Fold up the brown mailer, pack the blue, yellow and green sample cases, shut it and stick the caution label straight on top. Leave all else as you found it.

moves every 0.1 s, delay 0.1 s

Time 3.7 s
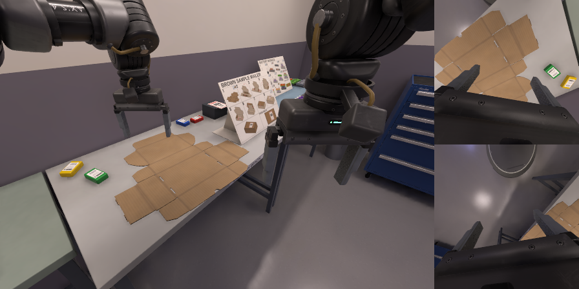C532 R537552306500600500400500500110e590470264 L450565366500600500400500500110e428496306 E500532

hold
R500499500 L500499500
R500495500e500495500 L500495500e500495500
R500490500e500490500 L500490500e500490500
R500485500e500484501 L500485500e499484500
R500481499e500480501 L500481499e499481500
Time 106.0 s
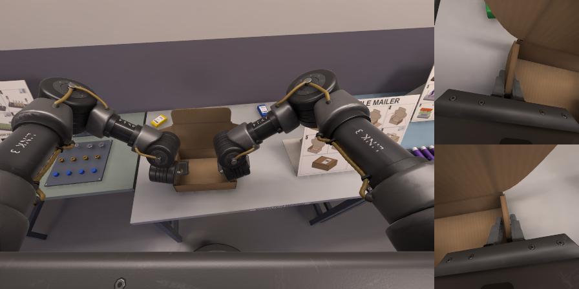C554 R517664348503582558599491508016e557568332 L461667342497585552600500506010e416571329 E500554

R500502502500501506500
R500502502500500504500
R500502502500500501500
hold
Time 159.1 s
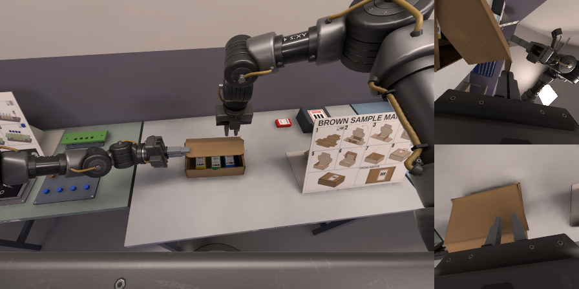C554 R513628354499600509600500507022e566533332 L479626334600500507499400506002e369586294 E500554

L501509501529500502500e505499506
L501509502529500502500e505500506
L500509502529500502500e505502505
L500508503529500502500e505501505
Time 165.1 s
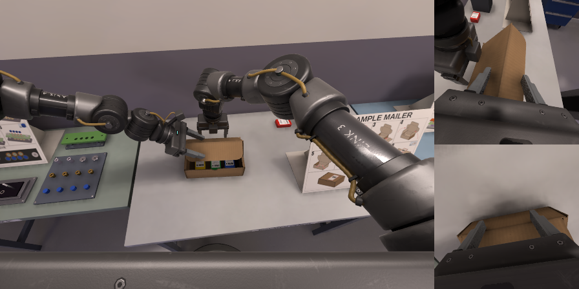C554 R497657373499600509600500506095e537558329 L489632342576564509506507400065e386552318 E500554

R500506500500500500500 L500521508497500500500
R500503499 L499521505502500500500
L499521501509499501500
L499521498515499502500
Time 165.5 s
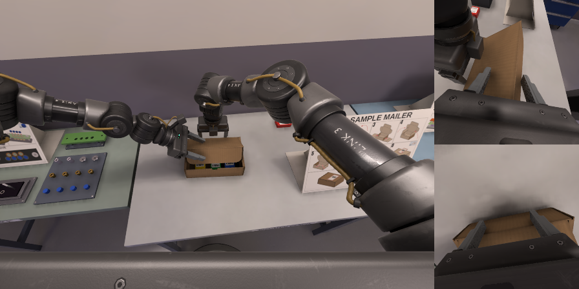C554 R497659373499600509600501506095e537561328 L489639344577563508505507400066e388558319 E500554

L500521496518499502500e493528491
L500520495520500501500
L500517494519500501500
L500511496512499501500
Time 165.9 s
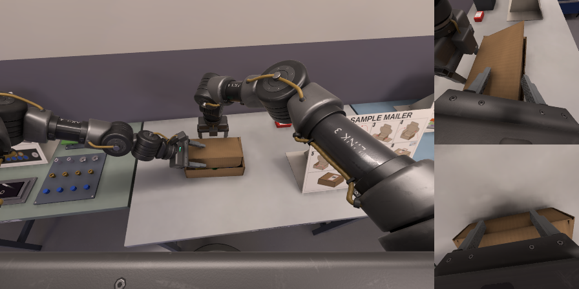C554 R497659373499600509600501506095e537561328 L489647342576561524505530405066e385568316 E500554

L500505499505499501500
hold
L500501501
L500501501500500500525
L500501498498500500500
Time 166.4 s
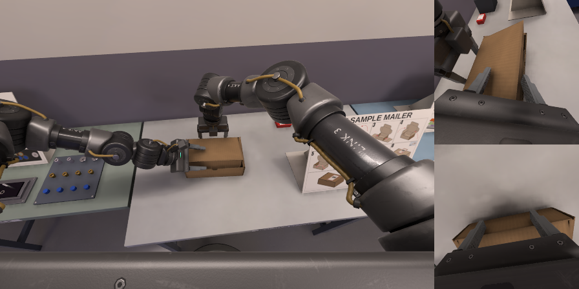C554 R497659373499600509600500506095e537561328 L489648341575559529506537407066e384572314 E500554

L501503492495501500500
L501505489491501500500
L502504490488500500500
L501504492485500500500
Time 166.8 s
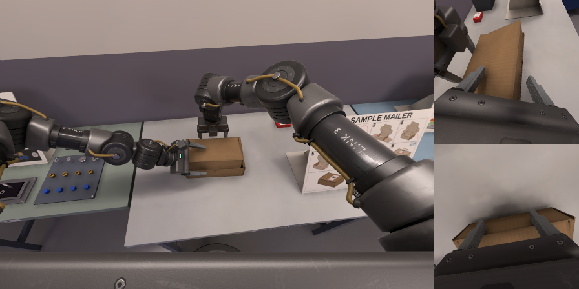C554 R497659372499600509600500506095e537561328 L489649339576561524505532405091e385572314 E500554

L501506493483500500500
L500507496483501500500
L500508498483501499500
L500507499486500500500
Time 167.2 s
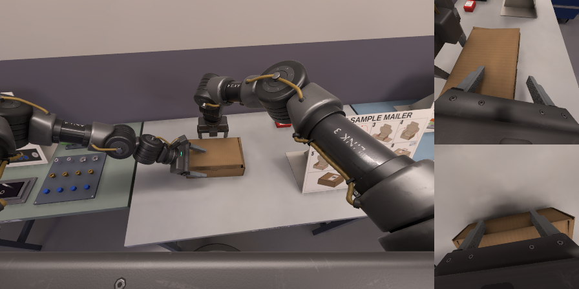C554 R497659372499600509600500506095e537561328 L490651337576564512505512401091e386570316 E500554

hold
hold
hold
R500487502500500500480 L500489500499500500500
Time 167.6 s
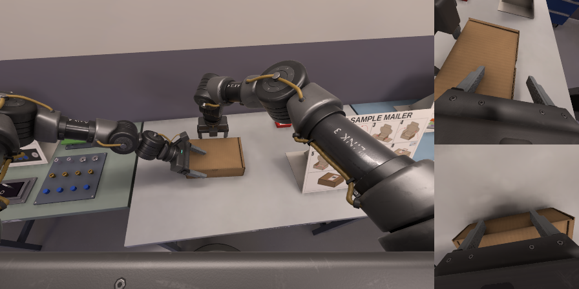C554 R497659372499600509600500506095e537561328 L490652336576564505505501400091e388570317 E500554

R501474504 L499476501498498500500
R505467506500502500500 L495469505495493501500
R512470505500505500500 L491474506492488504500e493475500
R528477506501510502500 L488482509489484505500
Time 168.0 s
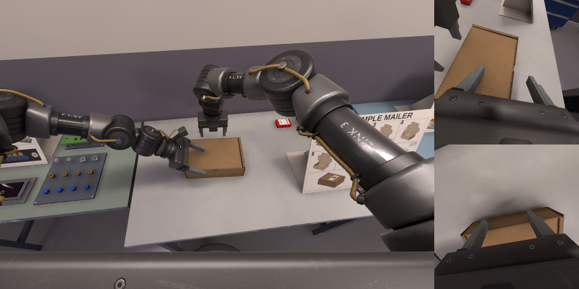C554 R497652374499600509600500506077e538555329 L489645337576565505509498400091e386565316 E500554

R543485507501515503500 L487489511487482506500
R555492508501519504500 L486495512486480506500
R558495507501521504500 L486496513486480506500
R559497506501521504500 L485497511486480506500
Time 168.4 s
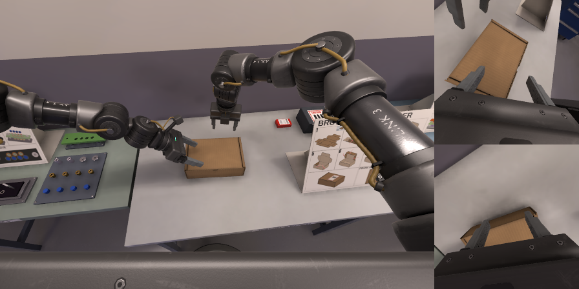C554 R511645376498599511599503488075e555550333 L484640341569571511533483407091e384558316 E500554

R558497506501521504500 L485497511487481506500
R558497507502521504500 L485497511487480506500
R559497507502521503500 L486497511486480506500
R560497507501521503500 L486497512486480506500e507484506
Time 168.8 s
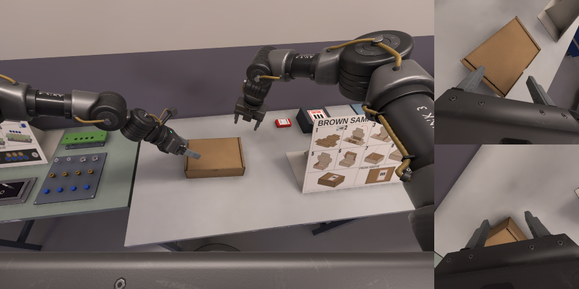C554 R534643379496599514591509460075e579550333 L478639345560579515557471423091e384554317 E500554

R559497507501521504500 L485497511486481506500
R559497507501521504500 L484497511486481507500
R558497506502521504500 L485497510486481506500
R559497507502521504500 L485497512487480506500
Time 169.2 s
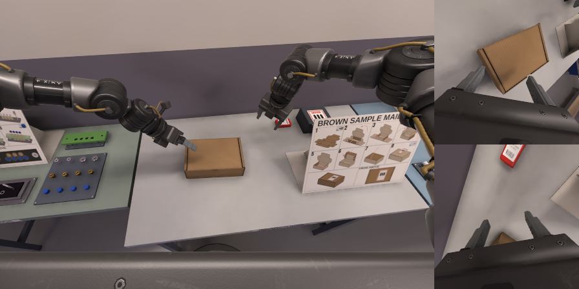C554 R557642382495598517576514436075e597550328 L472638349549586513577464448091e387548319 E500554

R559497507502521504500 L485497511487480506500
R559496507502521504500 L486497512487480507500
R559496507502521503500 L485497511486480507500
R559496507501521504500 L485497511486480506500
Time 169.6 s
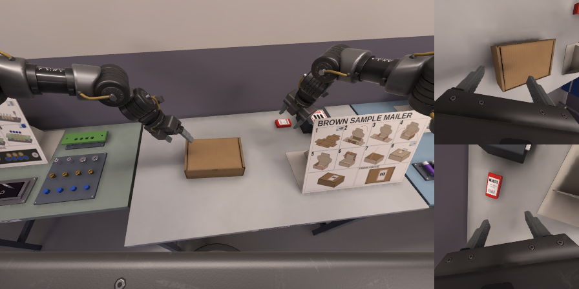C554 R580641385495598521554520418075e612551322 L466637354539591510590464477091e390545320 E500554

R559497507501521504500 L486497510487482505500
R559497507502521504500 L490498508492488504500
R558497507502521503500 L496499504496495502500
R552497506502519503500
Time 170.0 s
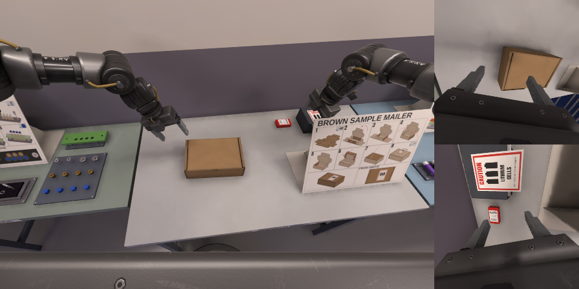C554 R603640388496597523528523407075e622553316 L461636358531595502595468505091e394543322 E500554

R543497505501516502500 L500500499
R526498503501509501500
hold
hold
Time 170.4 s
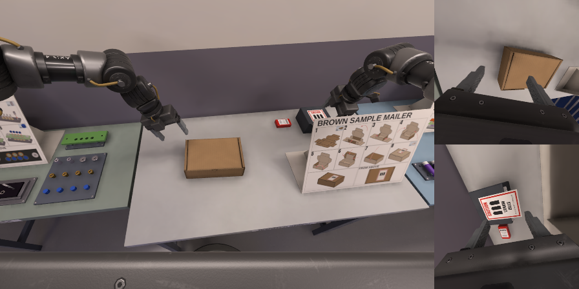C554 R619639390498597526507526404075e624554314 L461636358531595502595469506091e394543323 E500554

R499499500500500500500
hold
R500500500
R500509501500499500505e497502502
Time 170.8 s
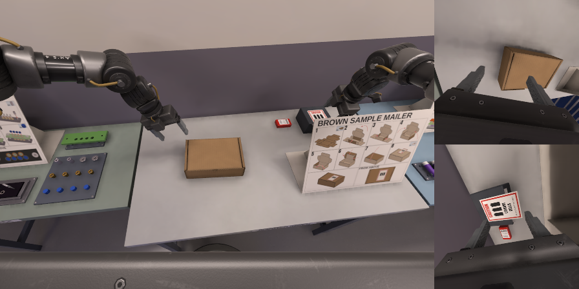C554 R620639390498597526506526404075e625554314 L461636358531595502595469505091e394543323 E500554

R501525503500497500500e492511505 Le500497500
R501534504500496500500
R501533506500497500500
R500525506
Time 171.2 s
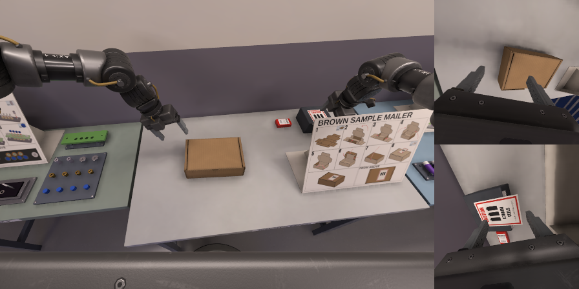C554 R620648391497597526510526404080e622557315 L461635358531595502595469505091e395542323 E500554

R499518505
R499511504
R499504505
R500500505
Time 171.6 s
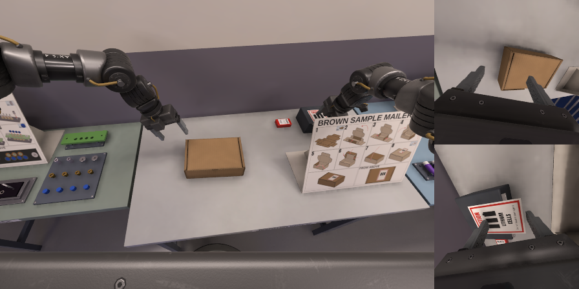C554 R620654393497597526510526404080e617563318 L461635358531595502595469505091e395542323 E500554

R500497504
R499495503
R500491502
R500489501
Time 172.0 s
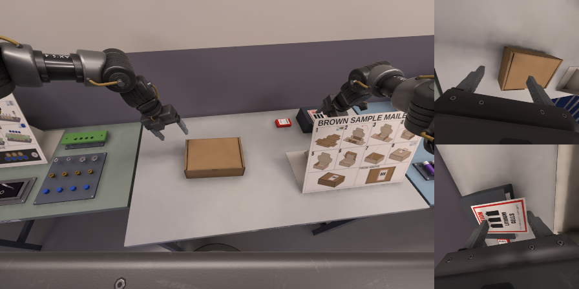C554 R620653395497597526510526404081e615563319 L461635358531595502595469505091e395542323 E500554

R500489502
R500490502
R499490503
R499491504
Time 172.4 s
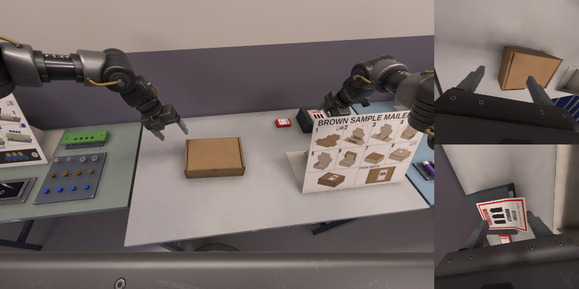C554 R620649395497597526510526404080e615561319 L461635358531595502595469505091e395542323 E500554

R499492505
R500493504
hold
R500499501500499500500
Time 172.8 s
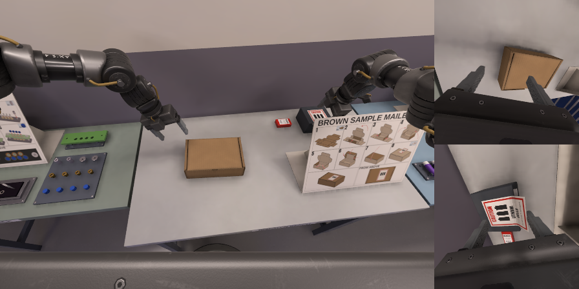C554 R620646397497597526510526404080e614559321 L461635358531595502595469505091e395542323 E500554

R500500500
hold
R500500499500500500460
R500500499500500500460
